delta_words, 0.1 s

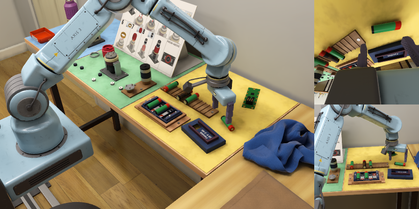R 146 654 852, 0 100 0, 35 0 -94, 72. Camera 1549, -4 60 80, 100 6 0

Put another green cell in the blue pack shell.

R right 18 down 2 near 4 cw 2
